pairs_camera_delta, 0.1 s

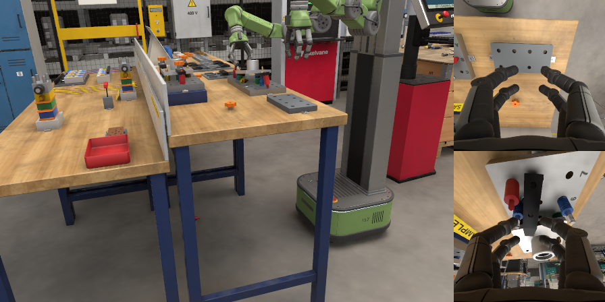R 74 -437 1749, 15 98 -10, 98 -13 15, 35, tips 18 -26 147, 18 26 147, -18 26 146, -18 -26 147. L 252 -342 1262, 4 93 37, 28 34 -90, 36, tips 19 26 147, 18 -26 147, -18 -26 146, -18 26 146. Base. Camera 1225, -4 -93 -37

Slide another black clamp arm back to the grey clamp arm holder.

R: position x=+0 y=+5 z=+3 rotation rx=+0.0 ry=+0.1 rz=+0.0 grip=+1 thumb thumb_x=+0 thumb_y=+0 thumb_z=+0 index index_x=+0 index_y=+0 index_z=+0 middle middle_x=+0 middle_y=+0 middle_z=+0 ring ring_x=+0 ring_y=+0 ring_z=+0 | L: position x=+0 y=+0 z=+0 thumb thumb_x=+0 thumb_y=-1 thumb_z=-1 index index_x=+0 index_y=+0 index_z=+0 middle middle_x=+0 middle_y=+0 middle_z=+0 ring ring_x=+0 ring_y=-1 ring_z=+0 | base forward=+0 left=+0 turn_left=+0.0
